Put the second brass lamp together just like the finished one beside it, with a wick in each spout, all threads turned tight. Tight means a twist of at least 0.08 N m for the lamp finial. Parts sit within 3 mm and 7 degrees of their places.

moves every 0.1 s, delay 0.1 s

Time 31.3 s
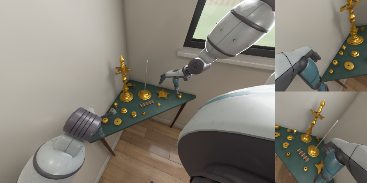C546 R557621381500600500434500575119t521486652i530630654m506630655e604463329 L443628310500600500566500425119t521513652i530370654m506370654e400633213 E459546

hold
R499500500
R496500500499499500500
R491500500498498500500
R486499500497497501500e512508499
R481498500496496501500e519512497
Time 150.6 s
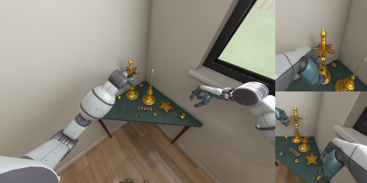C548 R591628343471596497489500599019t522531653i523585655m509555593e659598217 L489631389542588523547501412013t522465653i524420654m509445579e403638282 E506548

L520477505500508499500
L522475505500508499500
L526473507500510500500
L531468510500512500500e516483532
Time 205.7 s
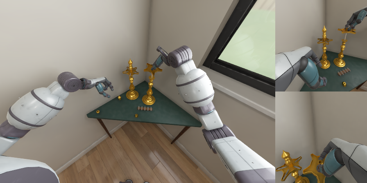C548 R529601401452584524537494593005t522540653i527574655m509556579e600626287 L451628363547588492483500401026t522474653i522410655m509445592e351609253 E506548

hold
R501505499
R501514499
R500524499501499500500
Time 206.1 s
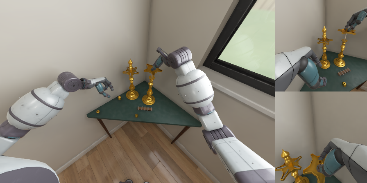C548 R529603401452584524537494593005t522540653i527574655m509556579e600627287 L451628363547588492483501401026t522474653i522410655m509445592e352609253 E506548

R500529500501499500500
R500529499
R500522499
R500515499
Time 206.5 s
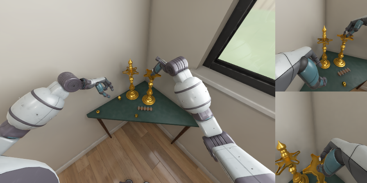C548 R529615401451584524536494593005t523541653i527575655m509556579e600632280 L451628363547588492483500401026t522474653i522410655m509445592e351609253 E506548

R500509499e503502495
R500504499t505524491i501474489
hold
hold
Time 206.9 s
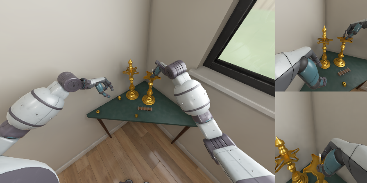C548 R529619401452584524536494593005t523540653i524575655m509556579e600633278 L451628363547588492483500401026t522474653i522410655m509445592e351609253 E506548

R500497499i504475490
R500497499500499500500
R500497500500496500500
R500499500500493500500t502518494i503481493
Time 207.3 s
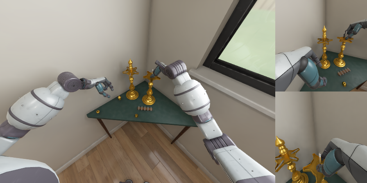C548 R529619401451584524535494593005t524540653i524575655m509556579e601633278 L451628363547588492483500401026t522474653i522410655m509445592e351609253 E506548

R501499500500495500500t501506498i501494498
Rt500499500i500501500
R500498499
hold
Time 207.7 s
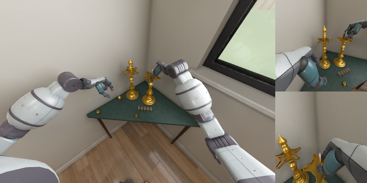C548 R529619401450584521530494595008t523538653i523576655m509556579e602632278 L451628363547588492483501401026t522474653i522410655m509445592e351609253 E506548

Rt500499500i500500499
Rt500497500i499502500
Rt500493500i499507499m500499503
Rt499492500i499510499m500499504
R500500500t498495500i499506499m500499509
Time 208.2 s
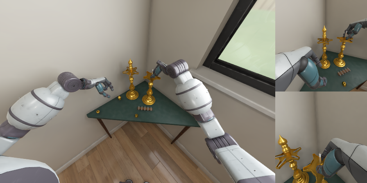C548 R529619401450584521530494595012t523536653i523580655m509556579e602632279 L451628363547588492483500401026t522474653i522410655m509445592e351609253 E506548

Ri500502500
Rm500500508
Rm500500506
hold
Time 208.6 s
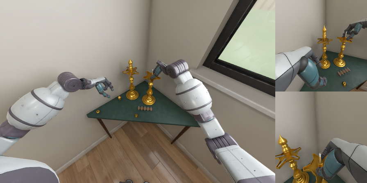C548 R529619401450584521530494595019t522530653i523586654m509554588e603632279 L451628363547588492483500401026t522474653i522410655m509445592e352609253 E506548

hold
Lt500501501i500498501
Lt500509502i499488502
Lt499523502i499479501
Lt500529500i499468498
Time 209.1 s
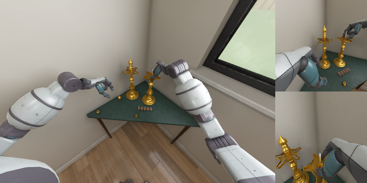C548 R529619401450584521530494595019t522530653i523586654m509554592e603632279 L451628363547588492483501401030t521477654i522406656m509445592e351609253 E506548

Lt500529497i500476497
Lt501519497i501483497
hold
Lt500504499
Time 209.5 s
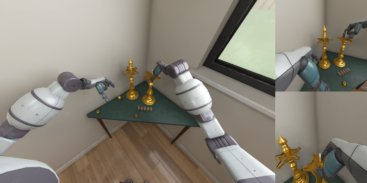C548 R529619401450584521530494595019t522530653i523586654m509554592e603632279 L451628363547588492483501401079t521510653i521374654m509445592e351609253 E506548

hold
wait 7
R507497496500499500500 L502502501501503501500t500498501i499508502
R515493491500498500500 L506506502501506502500t500495502i500511502
R525491482500496500500 L513513505502511503500t500492501i500513501
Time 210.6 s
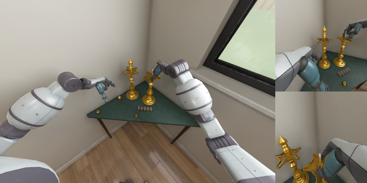C548 R530619401450584521529494595019t522530653i523585654m509554592e604631278 L451629363546588492481501402084t522514652i522372653m509445592e352609253 E506548

R532492473499494500500 L519520506502515504500t500490501i500511500
R536495467499492500500 L523524507503516505500t500490500i500510500
R536498464498491500500 L525525508504516504500t500489500i500510500
R535501463498490500500 L525526508504517504500t500489500i500511494
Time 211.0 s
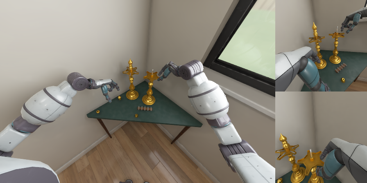C548 R543615390449585516522494597019t522530653i523585654m509554592e616629269 L458637365539591486462502408065t522502653i522389655m509445592e356612261 E506548

R534503462498490500500 L525526507505517504500t500489499i501511488
R534505462498490500500 L525527507505517504500t500490496i502510484
R534506462498491500500 L526527507505517503500t501490489i503509486
R534507462498491499500 L526526507505517503500t502490484i502509492
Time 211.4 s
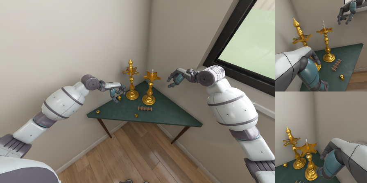C548 R558617374448585508508496600019t522530653i523585654m509554592e632624252 L468649368529594484439505421043t522488652i523404643m509445592e365617270 E506548

R534509462498492499500 L525527506505517503500t502492484i502509497
R534510463499493500500 L525527507506516502500t501491490i501510500
R534511463498493500500 L525527506506516502500t500491496i501510500
R533510464498493500500 L525526506506517502500t500490499i501505500
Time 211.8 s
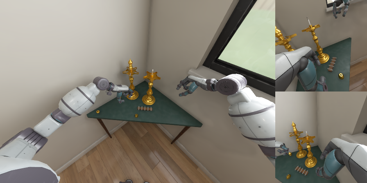C548 R572620357449586501497497600019t522530653i523585654m509554592e645616232 L479661372522596485421508439025t524476635i526416635m509445592e375622278 E506548

R530509467498494499500 L525526506507517501500i501505499
R522508475498495499500 L525527506506516500500t500494500i500504500
R514505484499496500500 L524528506506516500500t500493500
R507502492499498500500 L522528506507517500500t500497499i500501500
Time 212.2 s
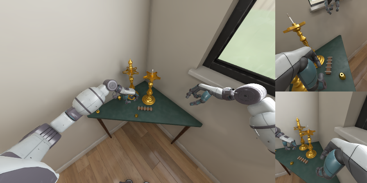C548 R585624343450587495488499599019t522530653i523585654m509554592e653607216 L490672374517598489408511462011t524466634i527423635m509445592e386626286 E506548

R503501498 L522529505507517500500t500499498i501504498m500500499
L520527505506516500500t500502500i500501500m500500501
L517526504505514499500t500498500i500500501
R500500499 L511521503504511499500t500496501
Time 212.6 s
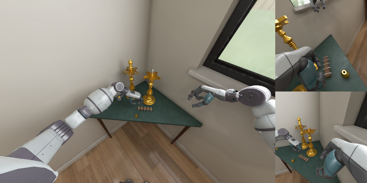C548 R587625341450587493486500599019t522530653i523585654m509554592e654606214 L499685377515599494402514488007t524463633i527427634m509445592e398629292 E506548

R500500499 L506515501503508500500t500497499i500502499m500500499
L502508500t501493497i501506496m500501496
Lt500498500i500499500m499500500
hold
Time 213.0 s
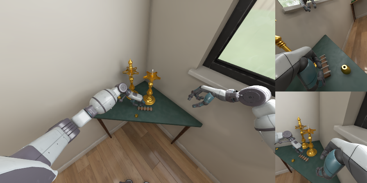C548 R587625341450587493486500599019t522530653i523585654m509554592e654606214 L502692378515599497401515501002t524459632i527428634m509446592e403630294 E506548

Lm500500502
hold
hold
L500503495
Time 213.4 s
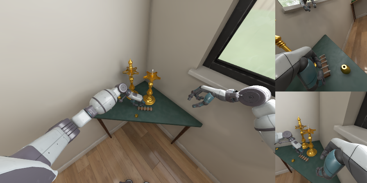C548 R587625341450586493486500599019t522530653i523585654m509554592e654606214 L502692378515599497401515500002t524458633i527425635m509446593e403630294 E506548

L499506490
L499510488
L499510490
L500510494500501500500
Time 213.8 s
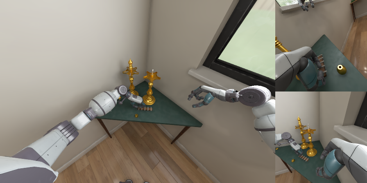C548 R587625341450586493486500599019t522530653i523585654m509554592e654606214 L502695374515599497401515500002t524458633i527425636m509446593e402632292 E506548

L500509498
L500505500
hold
hold
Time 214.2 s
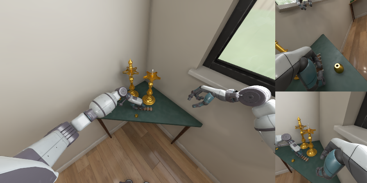C548 R587625341450586493486500599019t522530653i523585654m509554592e654606214 L502697373515599496401515501002t524458633i527425635m509446593e403633290 E506548

hold
L500502500
L500504500
L500505500
L500505500
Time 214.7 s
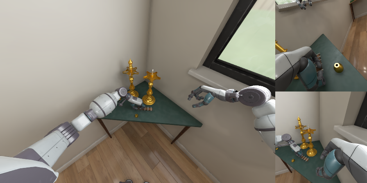C548 R587625341450586493486500599019t522530653i523585654m509554592e654606214 L502699373515599496401515501002t524458633i527425636m509446593e403633290 E506548

L500504500
L500500500
Lt500502501
L501499500
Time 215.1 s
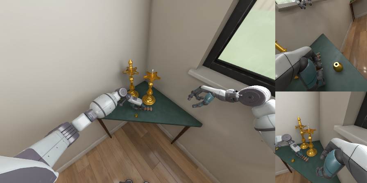C548 R587625341450586493486500599019t522530653i523585654m509554592e654606214 L502699373515599497401515501002t524458633i527425636m509446593e403633290 E506548

hold
L500500500
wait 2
L500502500
L501503500t500498500i500503500
Lt500495501i501505500
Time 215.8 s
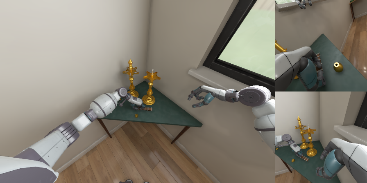C548 R587625341450586493486500599019t522530653i523585654m509554592e654606214 L502699373515599497401515501003t524459633i527425636m509446593e403633290 E506548

Lt500496501
Lt500497501i501505500
Lt500498501i500505500
Lt500498501i500505500
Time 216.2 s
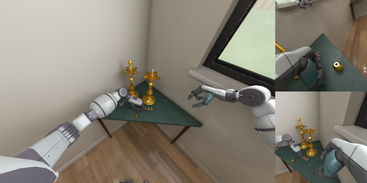C548 R587625341450586493486500599019t522530653i523585654m509554592e654606214 L502699373515599497401515501000t524454633i528430636m509446593e403633290 E506548

L500500499t500501501i500501500
L499496499500499500500t500500499i500502498
L498489497499498500500t501498498i501503497m500500497
L496475495499497500500t501496498i501504498m500501496
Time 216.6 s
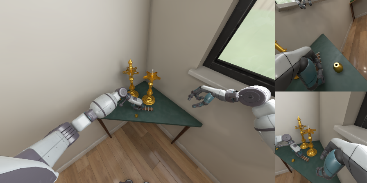C548 R587625341450586493486500599019t522530653i523585654m509554592e654606214 L502699372515599497401515501000t524454633i528433636m509446593e403633290 E506548

L495464492499496500500
L494455489498494500500t500495498i501505498m500500496
L492451489497493501500m500500496
L491448492497492501500t500494497i501506497m500500496
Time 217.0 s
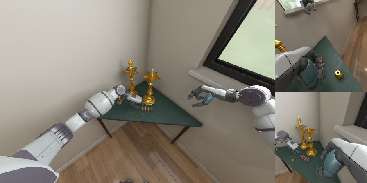C548 R587625341450586493486500599019t522530653i523585654m509554592e654606214 L500684369515599496401514494000t525453633i528434635m509447588e395630288 E506548

L491448496497491500500m500500496
L491448502496491500500
L493448506496491500500t501493497i501506497m500500496
L495448511496491500500
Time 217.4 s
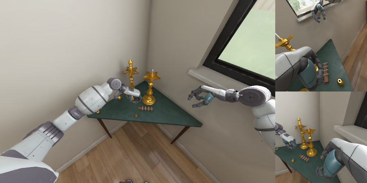C548 R587625341450586493486500599019t522530653i523585654m509554592e654606214 L496662367514599494403513480000t524453633i528434636m509446583e386625288 E506548

L498451515496490500500
L502452522495490500500m500499498
L507454526495491500500
L512458530496491500500
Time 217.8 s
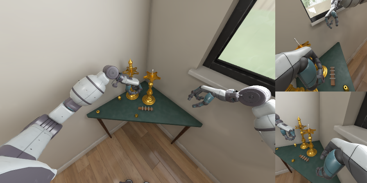C548 R587625341450586493486500599019t522530653i523585654m509554592e654606214 L495640374515598490407511465000t525452633i528434636m509446580e386618296 E506548

L517463533496491500500i501507496m500499499
L523468536496491500500
L528473537496491500500
L532480537497492500500
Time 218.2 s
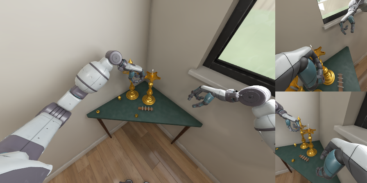C548 R587625341450587493486500599019t522530653i523585654m509554592e654606214 L502623388517597485412508453000t525452633i528434636m509445579e396612310 E506548

L535486537497492499500
L535494534498493499500
L532501529498494499500
L523508519499495500500
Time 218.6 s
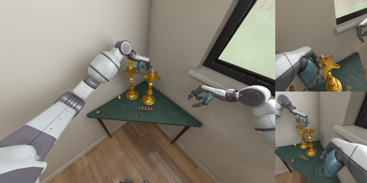C548 R587625341450587493486500599019t522530653i523585654m509554592e654606214 L515617402520596482418506443000t525452633i528434636m509445579e413606322 E506548

L513509510500496500500
L505506504
hold
hold
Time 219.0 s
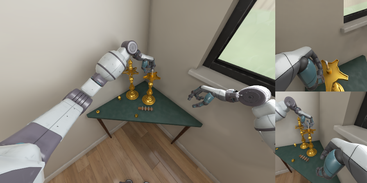C548 R587625341450587493486500599019t522530653i523585654m509554592e654606214 L523619409521596481422505438000t525452633i528434636m509445579e420605325 E506548

L500501500
hold
hold
hold
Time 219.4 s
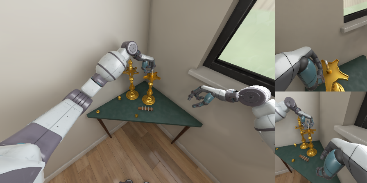C548 R587625341450586493486500599019t522530653i523585654m509554592e654606214 L523619409521596481422505438000t525452633i528434636m509445579e420605325 E506548

L501505500
L502510500
L501511500
L500507500
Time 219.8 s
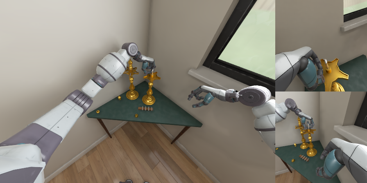C548 R587625341450586493486500599019t522530653i523585654m509554592e654606214 L524622409521596481422505438000t525452633i528434636m509445579e420606324 E506548

L499504501
L499502502t501495497i501505497
Lt500498499i500502499
Lt500501500i500499500
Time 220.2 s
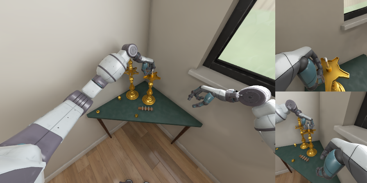C548 R587625341450586493486500599019t522530653i523585654m509554592e654606214 L524624410521596481422505438000t525453633i528434636m509445579e421607324 E506548

hold
Lt500501500i500499500
Lt500502500i500498500
Lt500503500i500498500
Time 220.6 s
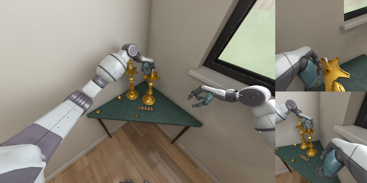C548 R587625341450586493486500599019t522530653i523585654m509554592e654606214 L524624410521596481422505438000t524454633i528433636m509445579e421607324 E506548

Li500498500
L500499500
L500493500
L500488500i500499500m500500502
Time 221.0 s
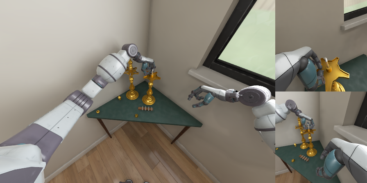C548 R587625341450586493486500599019t522530653i523585654m509554592e654606214 L524623410521596481422505438000t524456633i528430636m509445579e421607324 E506548

L500490500t500499500i499498500m500501507
Lm500502509
Lm500501509
Lm500500507
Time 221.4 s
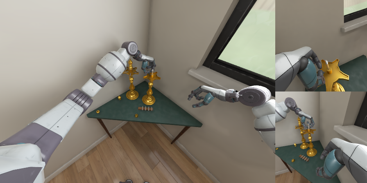C548 R587625341450586493486500599019t522530653i523585654m509554592e654606214 L524620410521596481422505438000t525455633i527429636m509446586e421606325 E506548

L499499500m500499505
L492496496
L484493491501502500500t500501500i500498499
L477493483501504500500t499503500i499497499
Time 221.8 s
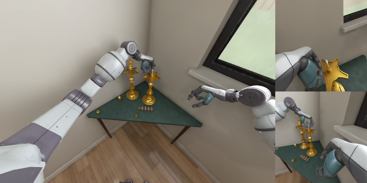C548 R587625341450586493486500599019t522530653i523585654m509554592e653606214 L521619408521596482421505438000t525455633i527428636m509446592e419606324 E506548

L474496476501505500500m500500501
L475501472501505500500t500502500e469505485
L479504471501506500500
L482508471501506501500
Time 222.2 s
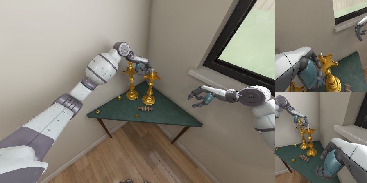C548 R587625341450586493486500599019t522530653i523585654m509554592e654606214 L511618398520597483417507444002t524458633i527426635m509446593e408608319 E506548

L485511473501506501500
L487513475501506500500
L488514476501506500500
L490516477501506500500
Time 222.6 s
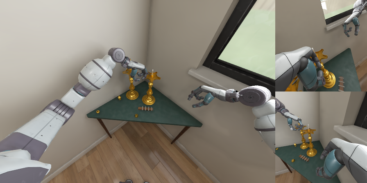C548 R587625341450586493486500599019t522530653i523585654m509554592e654606214 L505622386518597484413508452002t524458633i527425635m509446593e398611311 E506548

L491518479501507500500
L492521480502507500500
L494525480502508501500
L496534480503509501500
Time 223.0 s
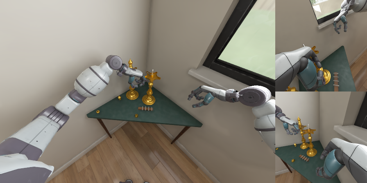C548 R587625341450586493486500599019t522530653i523585654m509554592e654606214 L501631377516598486408509461002t524458633i527425635m509446593e392615304 E506548

L498541481504510500500
L501549486504511499500
L505552492504511499500
L509554498503510499500
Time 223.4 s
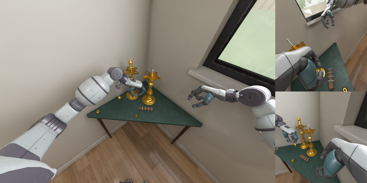C548 R587624341450586493486500599019t522530653i523585654m509554592e654606214 L501649371514598489403511477002t524458633i527425635m509446593e390620296 E506548

L511552503504508499500
L513552507504508500500
L514551509504508500500
L515549511504507499500
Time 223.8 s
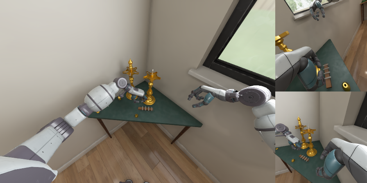C548 R587624341450587493486500599019t522530653i523585654m509554592e654606214 L506672372514599493401513490002t524458633i527425635m509446593e397627294 E506548

L514546511504506499500
L510535509503505499500
L505523505503503500500
L502511502502501500500
